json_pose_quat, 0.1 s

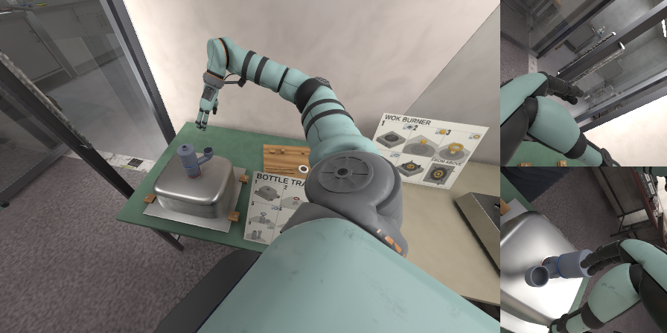R 516 -324 350, 28 -4 -96, -35 93 -15, 69, tips 12 -2 104, 18 80 106, 4 80 106. L 480 149 432, 43 -90 10, -88 -39 27, 81, tips 13 10 103, 18 -89 104, 3 -89 105. Base. Head -46 49. Camera 73 -57 708, 42 -47 -78, -72 -70 4
{"right": {"position": [0.516, -0.324, 0.350], "rotation": [0.137, -0.187, 0.972, -0.049], "gripper": 0.069, "thumb": [0.012, -0.002, 0.104], "index": [0.018, 0.080, 0.106], "middle": [0.004, 0.080, 0.106]}, "left": {"position": [0.480, 0.149, 0.432], "rotation": [0.478, 0.612, -0.278, 0.566], "gripper": 0.081, "thumb": [0.013, 0.010, 0.103], "index": [0.018, -0.089, 0.104], "middle": [0.003, -0.089, 0.105]}, "base": [0.000, 0.000, 0.000], "head": [-0.802, 0.853]}

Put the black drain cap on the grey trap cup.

{"right": {"position": [0.506, -0.376, 0.346], "rotation": [0.162, -0.264, 0.946, -0.096], "gripper": 0.070, "thumb": [0.013, -0.002, 0.104]}, "left": {"rotation": [0.477, 0.612, -0.278, 0.566]}, "head": [-0.801, 0.852]}
